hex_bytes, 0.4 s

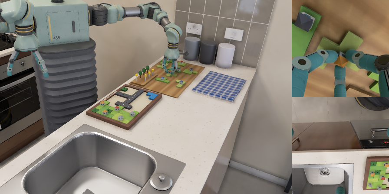R -445 460 999, 0 100 0, 87 0 50, 142, tips 0 -82 147, 71 41 147, -71 41 147. L 182 663 1504, 0 100 0, 53 0 -85, 15, tips 0 18 146, 12 -6 146, -13 -8 146. Base. Camera 694, 2 49 87, 100 -5 0

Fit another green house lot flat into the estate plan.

8008008008008008000008008008008008008008008008007EB8027FE800800800FFF800800800800800800800800800800800800
